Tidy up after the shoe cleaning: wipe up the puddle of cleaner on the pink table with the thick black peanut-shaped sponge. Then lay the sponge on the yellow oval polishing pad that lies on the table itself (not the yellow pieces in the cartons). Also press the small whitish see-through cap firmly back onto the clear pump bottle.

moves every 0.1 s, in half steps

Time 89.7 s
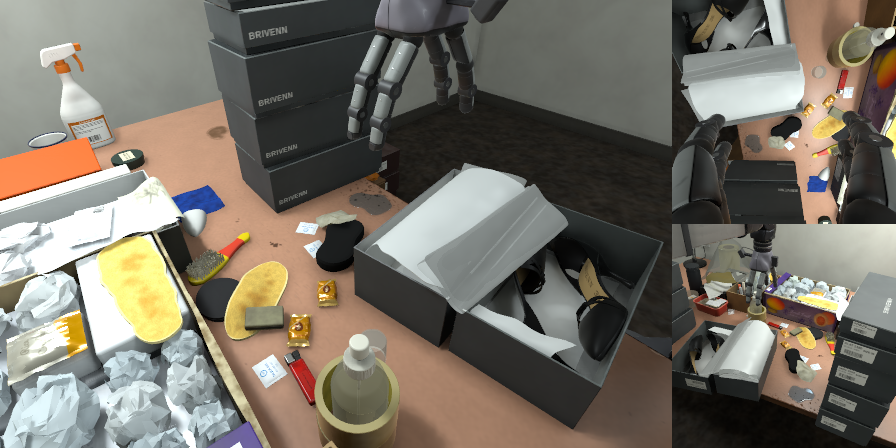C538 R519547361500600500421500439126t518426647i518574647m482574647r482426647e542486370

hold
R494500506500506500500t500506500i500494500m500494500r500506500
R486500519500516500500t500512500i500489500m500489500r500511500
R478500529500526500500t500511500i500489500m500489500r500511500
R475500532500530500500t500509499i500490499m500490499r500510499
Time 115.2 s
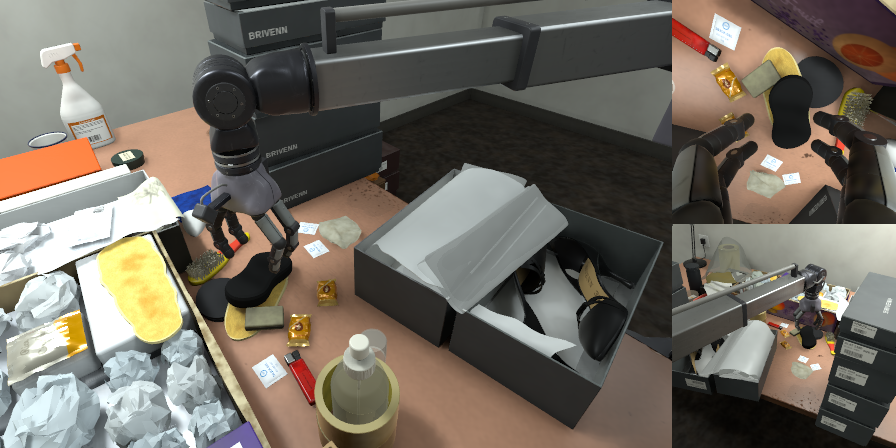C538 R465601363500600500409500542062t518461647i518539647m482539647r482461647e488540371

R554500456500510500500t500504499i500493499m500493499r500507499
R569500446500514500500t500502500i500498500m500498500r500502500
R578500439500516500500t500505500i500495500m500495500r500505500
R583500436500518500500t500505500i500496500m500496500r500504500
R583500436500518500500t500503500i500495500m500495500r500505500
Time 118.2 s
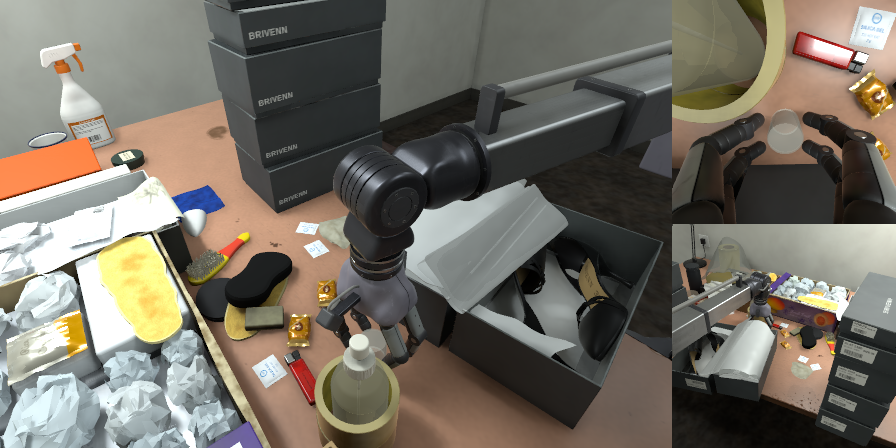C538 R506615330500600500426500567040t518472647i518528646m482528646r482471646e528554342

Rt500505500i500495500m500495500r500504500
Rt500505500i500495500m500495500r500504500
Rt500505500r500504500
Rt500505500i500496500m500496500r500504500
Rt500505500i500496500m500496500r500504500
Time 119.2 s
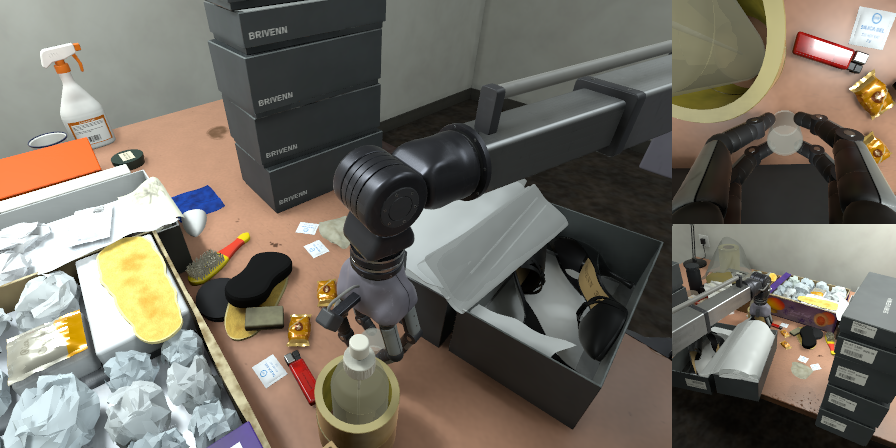C538 R506615331500600500426500567020t518483647i518519647m482520647r482482646e528554342

Rr500504501
Rr500501500
Rt500505499i500492498m500494499r500505498
Rt500509497i500487496m500489497r500509496
Rt500510496i500484495m500486495r500513495
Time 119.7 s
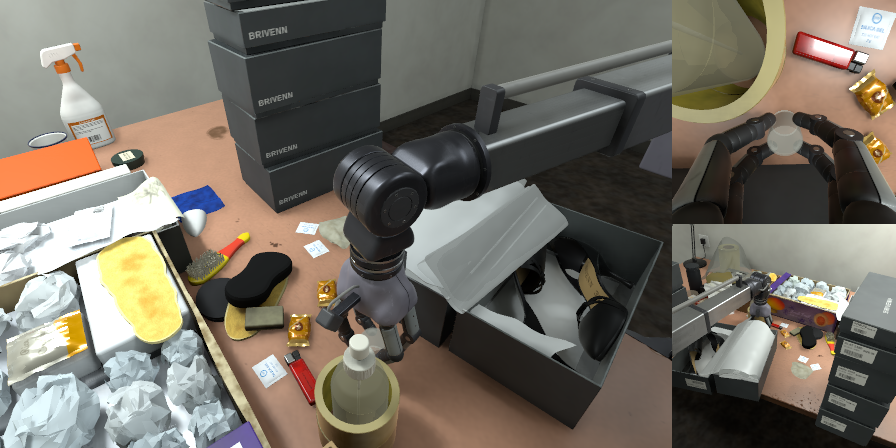C538 R506615331500600500426500567017t519484646i518517646m482518646r482484646e528554342

Rt500507497i500489496m500490496r500510496
Rm500491497
hold
Rr500509497
hold
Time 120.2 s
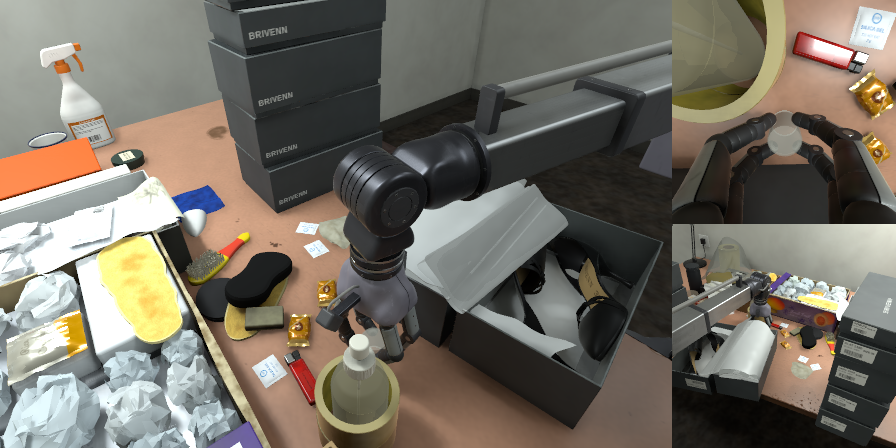C538 R506615330500600500426500567016t519485646i518516646m482517646r482485646e528554342

R500498500
R500492500
R500482500e498482499
R500470500e498470499
R500458500e500462500
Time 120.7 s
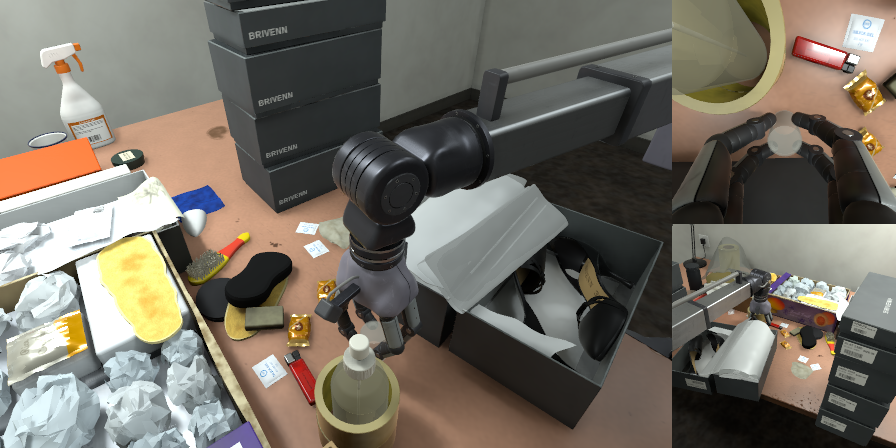C538 R506610330500600500426500567016t519485646i518516646m482517646r482485646e528550342

R500450500e500456500
R500442500e500456500
R500442500e500458500
R500444500e500456500
R500442500e500458500
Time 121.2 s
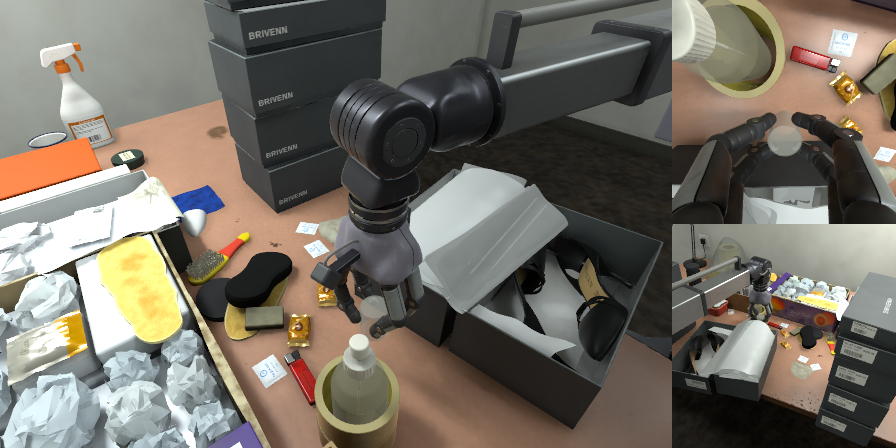C538 R506598330500600500426500567016t519485646i518516646m482517646r482485646e528538342

R500444500e500456500
R500442500e500456500
R500444500e500458500
R500444500e500456500
R500444500e500456500
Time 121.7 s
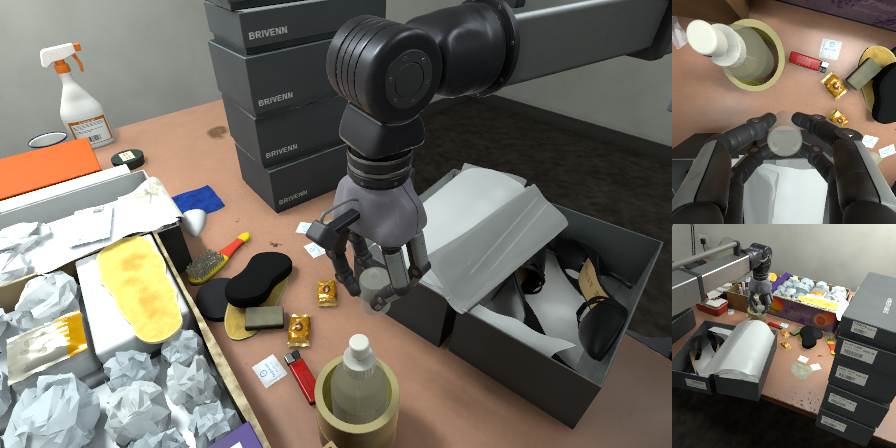C538 R506585330500600500426500567016t519485646i518516646m482517646r482485646e528525342

R500444500e500458500
R500444500e500456500
R500444500e500458500
R500444500e500456500
R500450500e500458500
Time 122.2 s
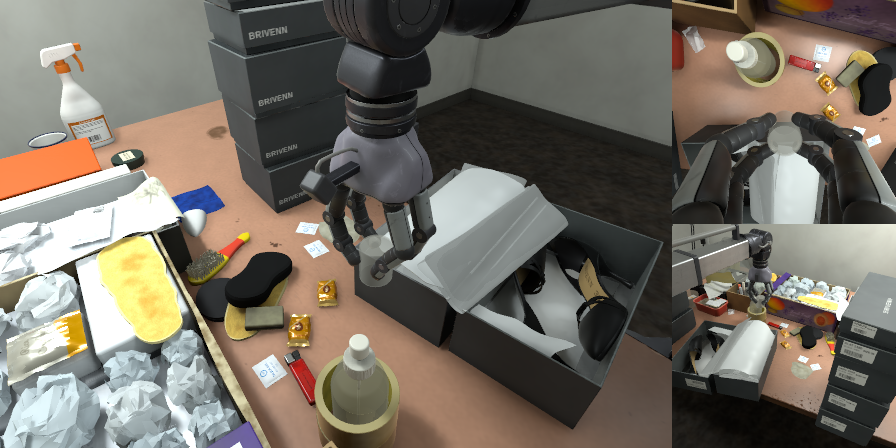C538 R506573330500600500426500567016t519485646i518516646m482517646r482485646e528512342

R500460500e500460500
R500474500e500474500
hold
hold
hold
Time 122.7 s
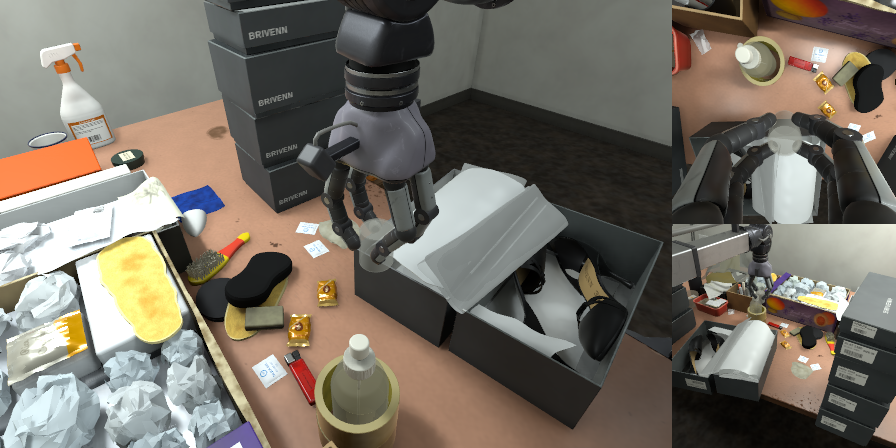C538 R506568330500600500426500567016t519485646i518516646m482517646r482485646e528507342

hold
hold
R499500491499500502500
R496500480497500503500
R496500465494500506500
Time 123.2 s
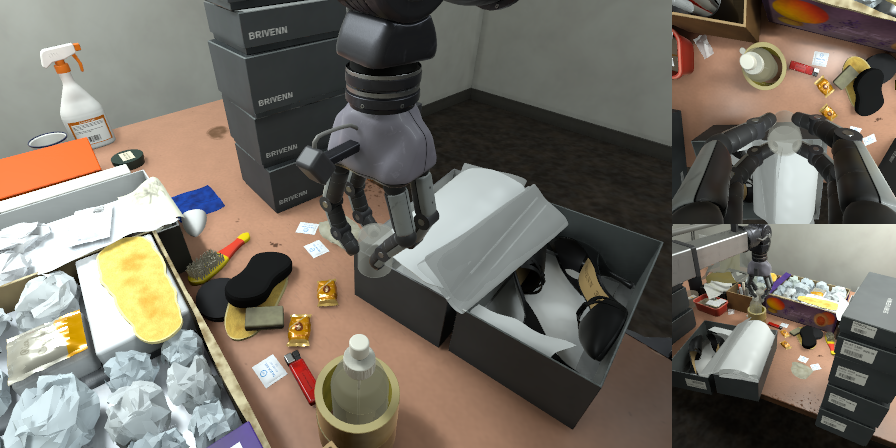C538 R505568327498600498426500568016t519485646i518516646m482517646r482485646e529507341

R494500452491500508500
R493498443489500509500
R490496438486500512500
R493494443488500511500
R494494452491500510500
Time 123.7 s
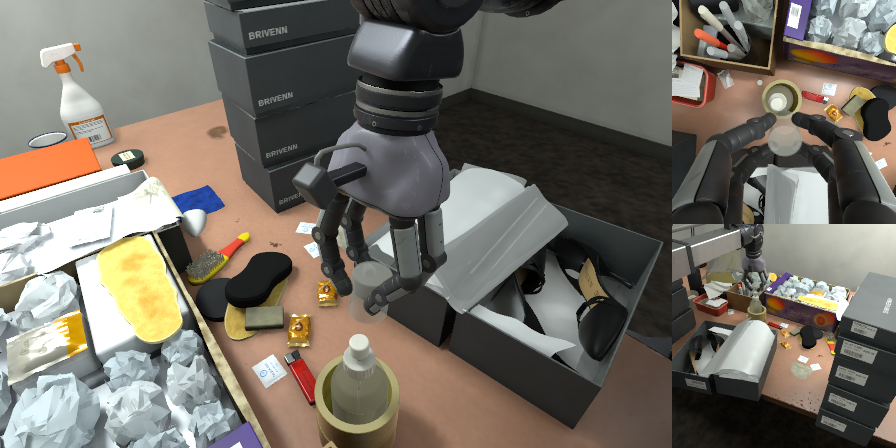C538 R503567312489599488426500567016t519485646i518516646m482517646r482485646e531507333

R494496465492500506500
R497498478494500505500
R499500489
hold
R500500500
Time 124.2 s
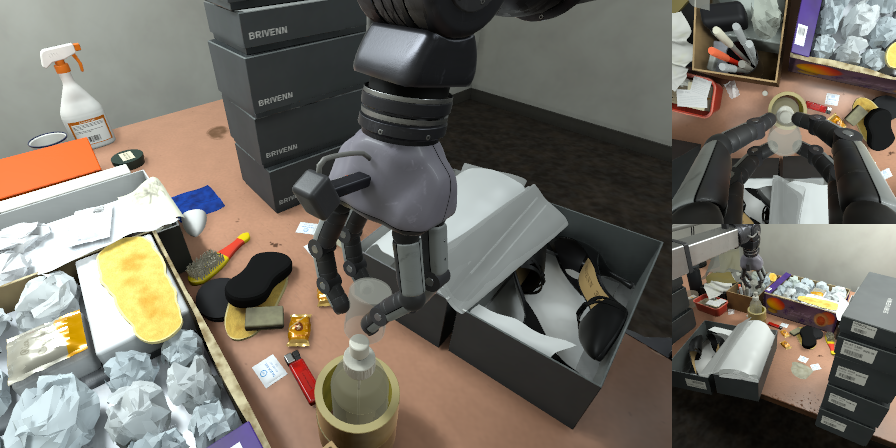C538 R503567308486598485426500568016t519485646i518516646m482517646r482485646e533507330

hold
R500500500
R500510500e500510500
R500526500e500526500
R500536500e500536500
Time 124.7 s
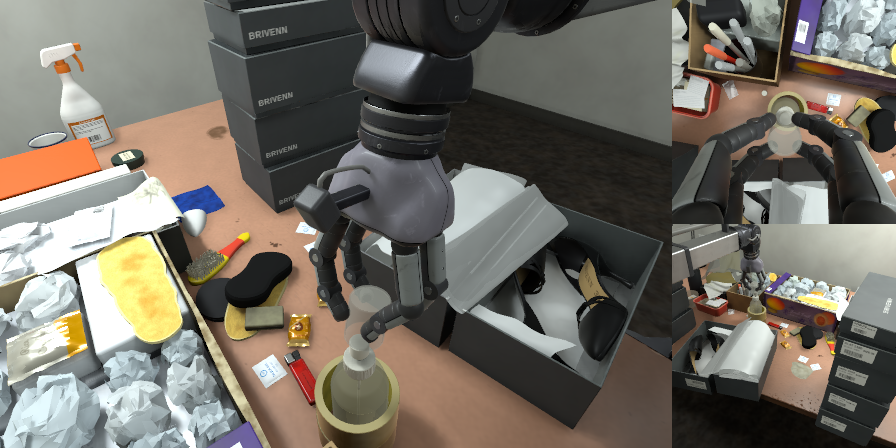C538 R502571308486598485426500567016t519485646i518516646m482517646r482485646e532509330

R500536500e500534500
R500524500e500524500
R500508500
hold
hold
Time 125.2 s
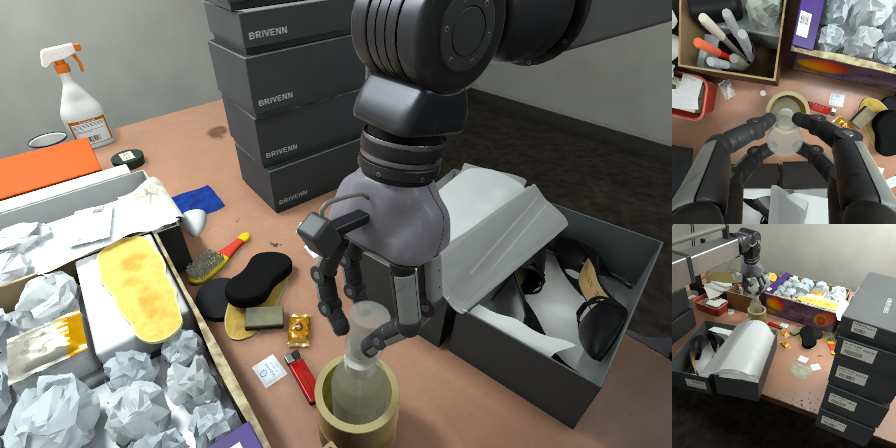C538 R502575308486598485426500567016t519484646i518517646m482518646r482484646e532515330

hold
hold
hold
R500502500
R500504500
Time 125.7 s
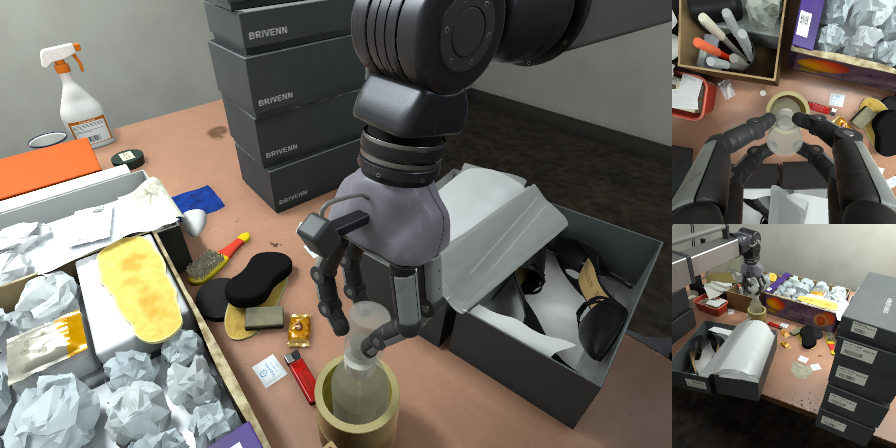C538 R502575307486598485426500567016t519484646i518517646m482518646r482484646e532515330

R500506500
R500508500
R500510500
R500508500
R500508500
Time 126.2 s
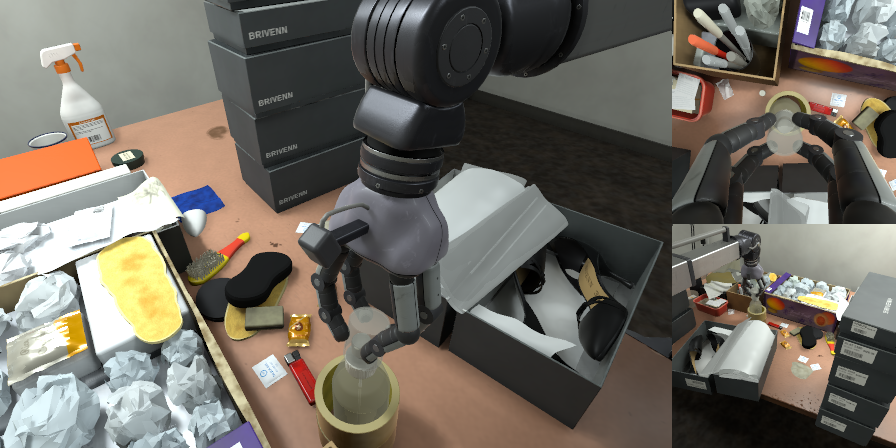C538 R502577307486598485426500567016t519484646i518517646m482518646r482484646e532517330

R500508500
R500498500e500498500
hold
hold
hold
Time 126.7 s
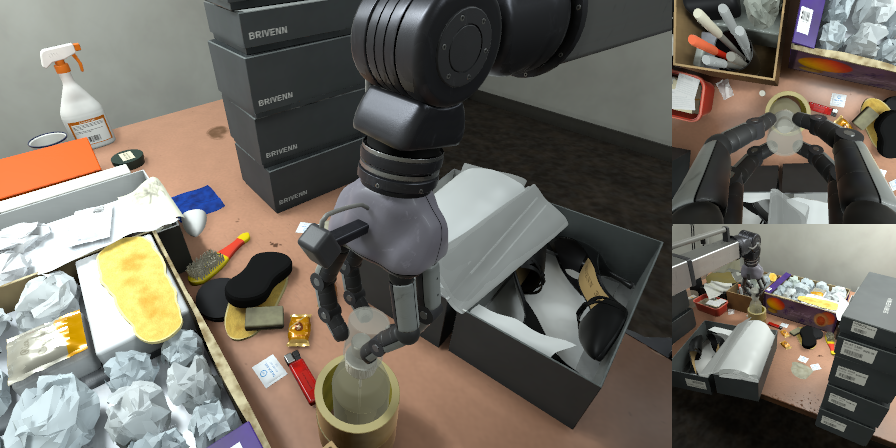C538 R502577307486598485426500567017t519484646i518517646m482518646r482484646e532517330

hold
R498500499
R499500497
R497498497497500501500
R495498494
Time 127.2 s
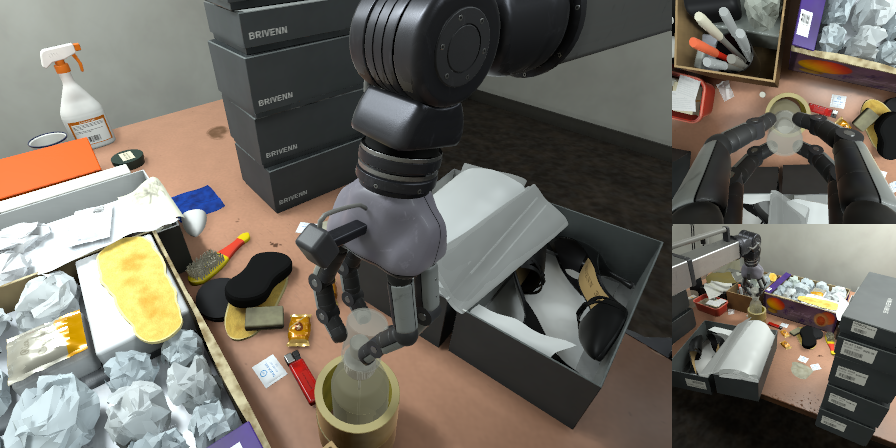C538 R502577307486598484426500567017t519484646i518517646m482518646r482484646e532517330

R495500494500500500500
R497502495503500499500
R497504497506500495500
R497504497509500492500
R495504496509500490500
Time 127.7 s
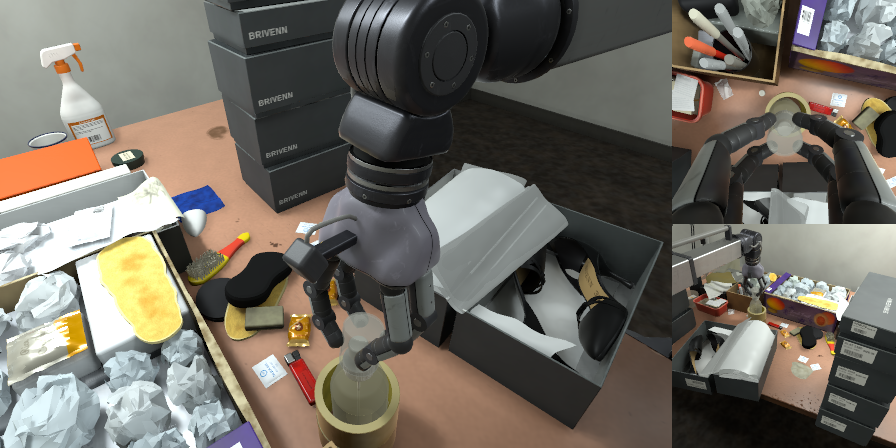C538 R501578306490599489426500568017t519484646i518517646m482518646r482484646e529517327

R497504497509500490500
R497504497509500492500
R497502495509500492500
R497502495509500490500
R497500497509500490500
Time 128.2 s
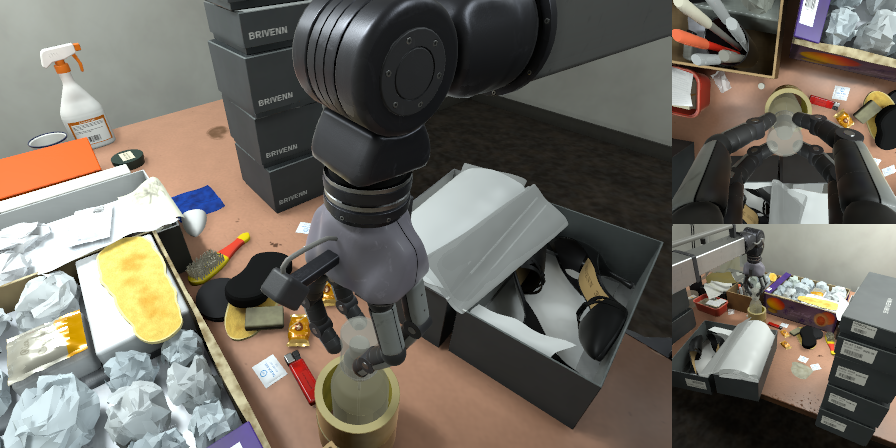C538 R501578305497600496426500568017t519484646i518517646m482518646r482484646e523517321

R498500499508500494500
R498500499
hold
hold
hold
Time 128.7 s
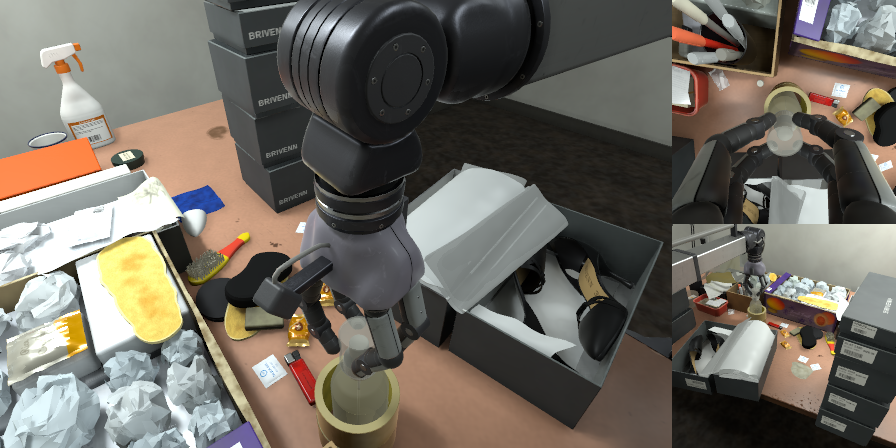C538 R500578305500600500426500568017t519484646i518517646m482518646r482484646e521517319

R500502500
R500504500
R500506500
R500506500
R500508500t499506498i501490497m501491497r501509496
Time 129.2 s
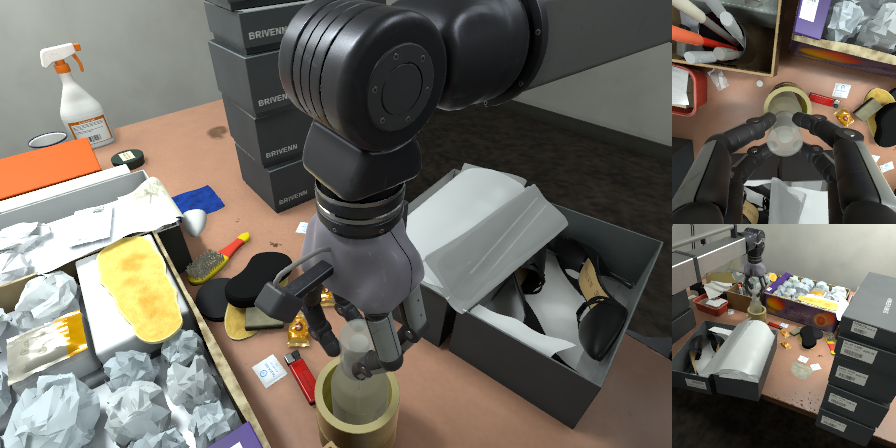C538 R500579305500600500426500568017t519484646i518517646m482518646r482484646e522518319

R501508498i501490497m501491497r501509496
R501508498i501489497m501491497r501509496
R500510500t499507498i501488496m501490497r501510497
R498512499t499508497i501486495m501488496r501512496
R499510497t500510497i500485495m500487496r500513496
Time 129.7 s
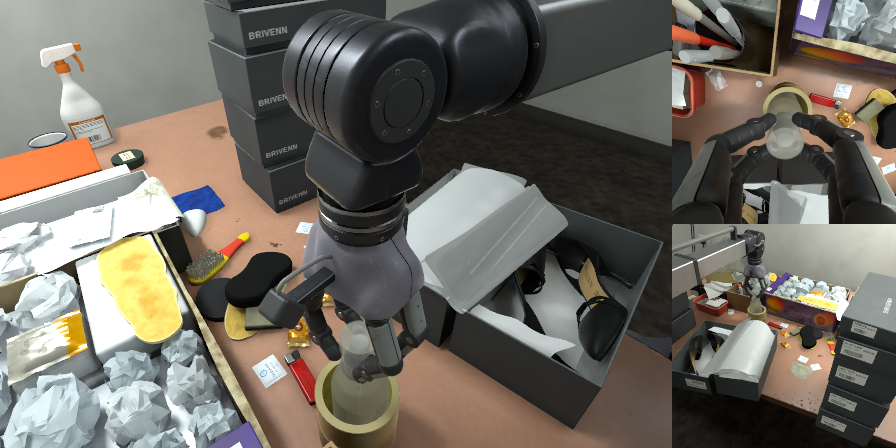C538 R500581305499600500426500568016t518485646i518517645m482517645r482485645e521520319

R498502499m500487496
hold
hold
hold
hold
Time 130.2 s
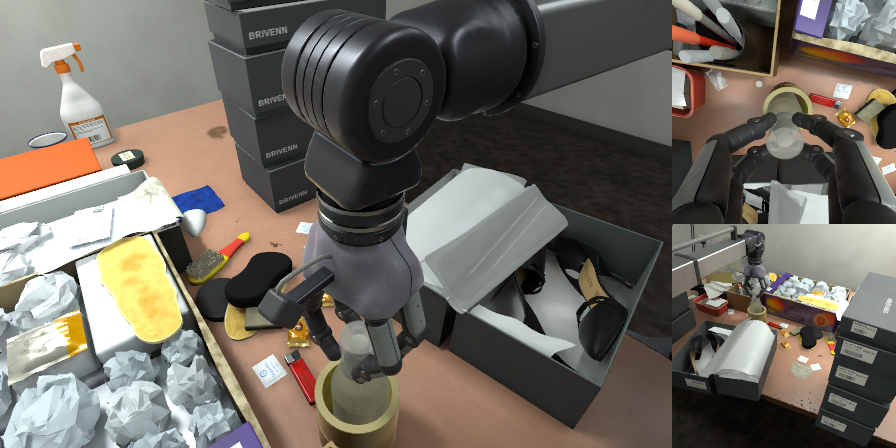C538 R500581305499600500426500568015t519485646i518517646m482517645r482485645e521520319

hold
hold
hold
hold
Rt500507497i500488496m500489496r500510496
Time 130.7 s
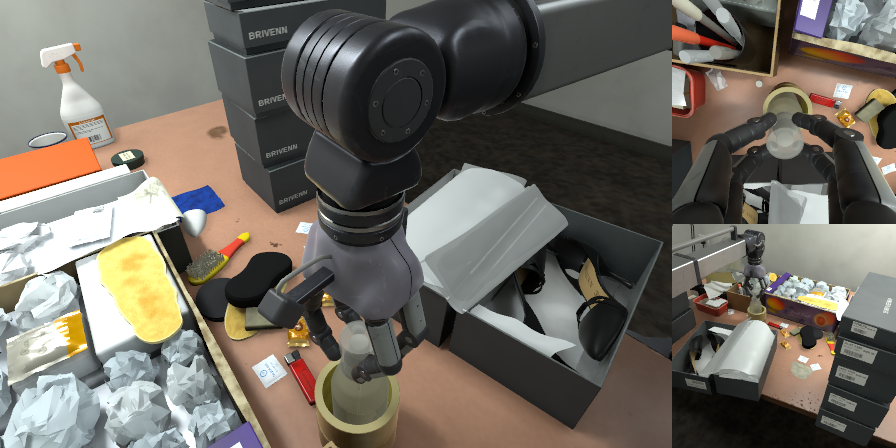C538 R500581305500600500426500568015t519485646i518517646m482517645r482485645e521520319

Rt500503499i500495499m500496499r500504499
Rt500499500i500501500m500501500r500499500
Rt500499500r500499500
Rt500498500i500502500m500502500r500498500
Rt500498500i500502500m500502500r500498500
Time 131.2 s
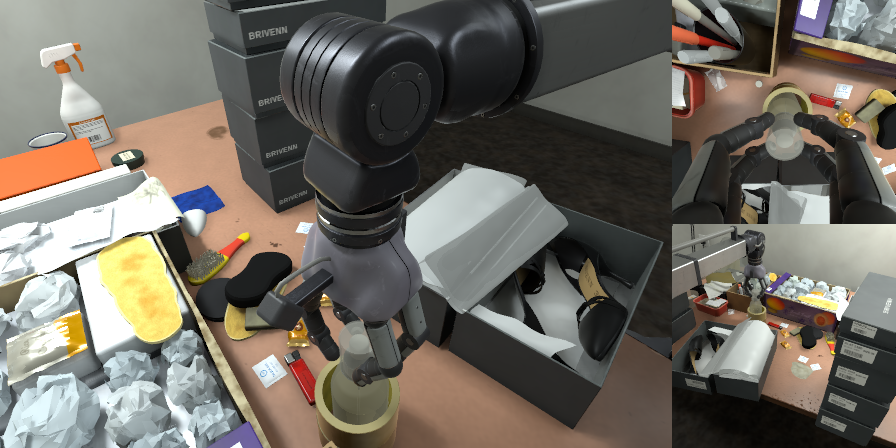C538 R500581305500600500426500568020t519483646i518519646m482520646r482482646e521520319

Rt500494500i500505500m500505500r500495500
Rt499488500i500511500m500512500r500488500
Rt499485501i500515501m500516501r500484501
Rt499489500i500511501m500511501r500488501
Rt500494500
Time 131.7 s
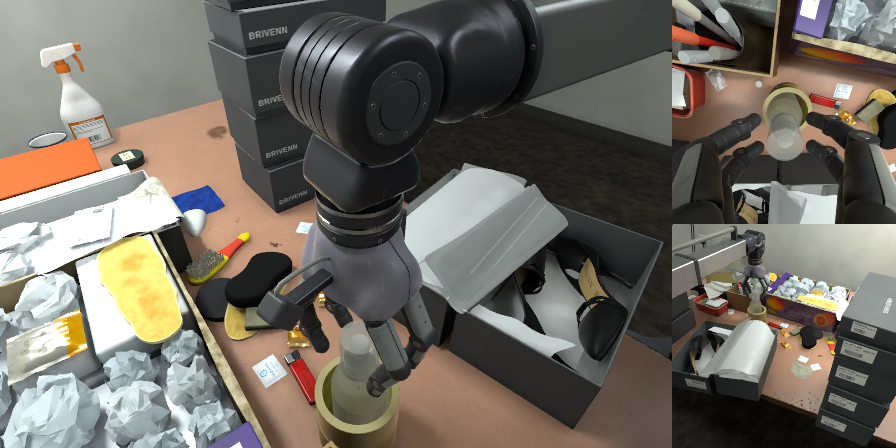C538 R500581305500600500426500568051t518466647i518533647m482535647r482467647e521520319

Rm500501500
Ri500501500
Rr500499500
hold
hold
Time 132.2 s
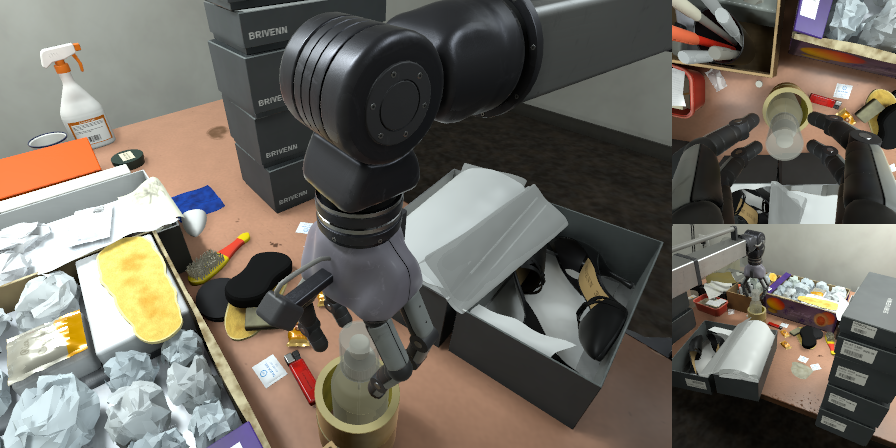C538 R500581305500600500426500568053t518465647i518534647m482535647r482465647e521520319

R500496500
R500486500e500486500
R500470500e500470500
R500456500e500460500
R500444500e500456500
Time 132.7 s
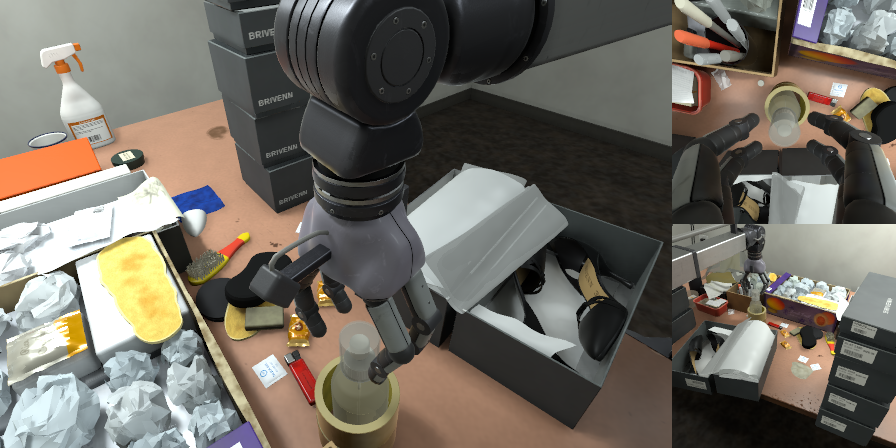C538 R500574305500600500426500568053t518465647i518534647m482535647r482465647e521514319

R500442500e500456500
R500444500e500458500
R500444500e500456500
R500444500e500458500
R500452500e500456500
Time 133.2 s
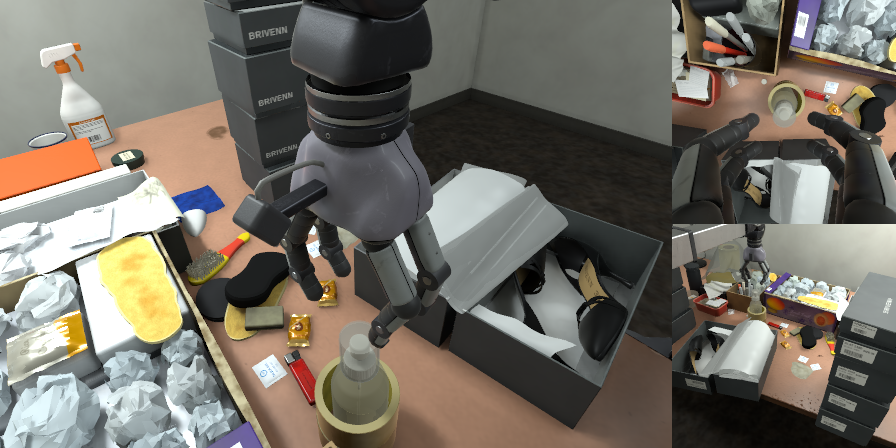C538 R500562305500600500426500568053t518465647i518534647m482535647r482465647e521501319

R500468500e500468500
hold
hold
hold
hold
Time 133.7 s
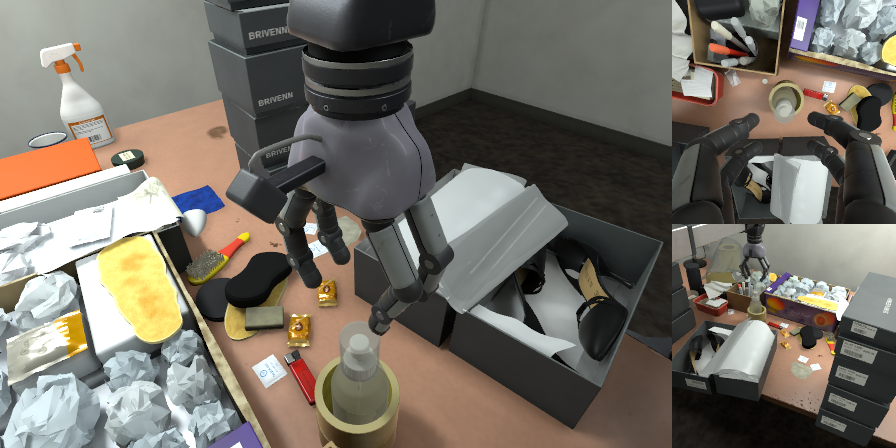C538 R500559305500600500426500568053t518465647i518534647m482535647r482465647e521497319

hold
hold
hold
hold
hold
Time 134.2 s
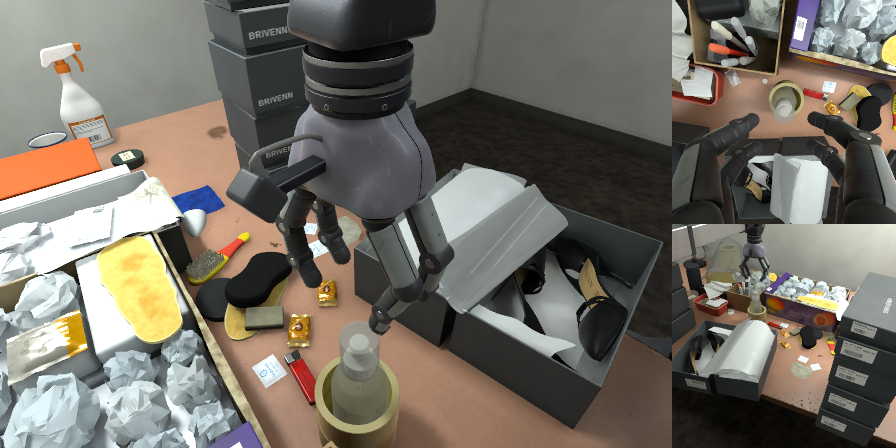C538 R500559305500600500426500568053t518465647i518534647m482535647r482465647e521497319

hold
hold
hold
hold
hold
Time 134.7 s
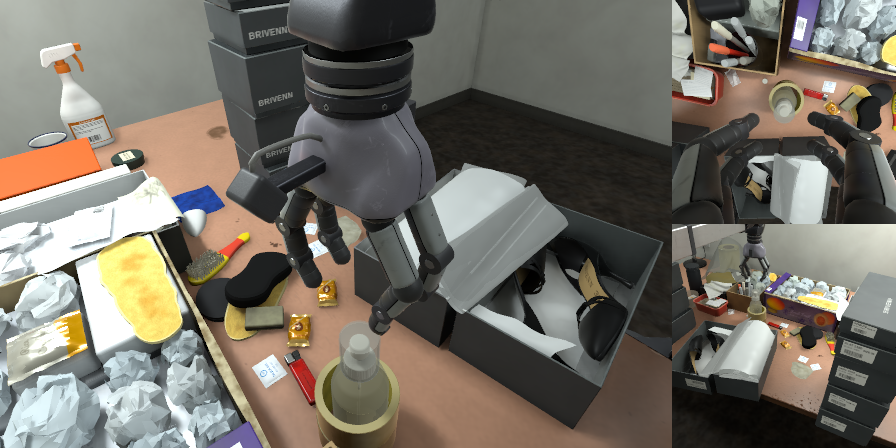C538 R500559305500600500426500568053t518465647i518534647m482535647r482465647e521497319

hold
hold
hold
hold
hold
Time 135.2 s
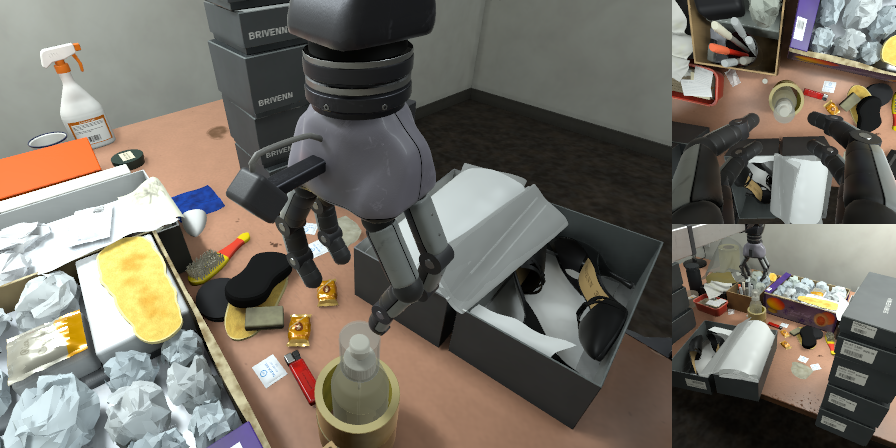C538 R500559305500600500426500568053t518465647i518534647m482535647r482465647e521497319

done
